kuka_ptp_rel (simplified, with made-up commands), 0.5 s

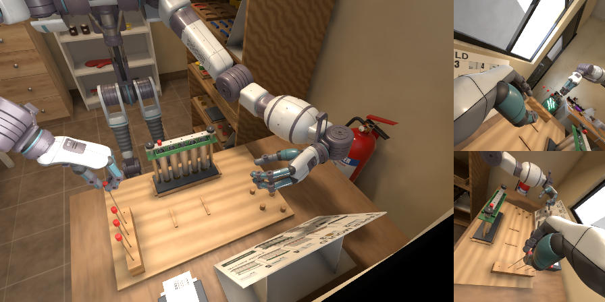R joints 100 50 -99 100 108 -49 -33, 663 -130 285, 0 0 -100, 27 96 0, 4, tips 22 46 153, 34 69 155, 9 70 154. L joints 59 21 3 42 90 -104 -17, 770 276 274, -52 -78 -35, -80 59 -13, 42, tips 22 -27 153, 30 -89 155, 6 -89 154. Torso joints 560. Base. Camera 1145 -17 807, -63 32 -71, 41 91 4

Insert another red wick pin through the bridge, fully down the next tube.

R: PTP_REL {A1 7.54, A2 -1.24, A3 -1.96, A4 7.33, A5 -8.30, A6 1.65, A7 22.77}
R: GRIP(0.0)
L: PTP_REL {A1 -0.14, A2 0.03, A3 0.05, A4 0.10, A5 0.04, A6 -0.03, A7 0.01}
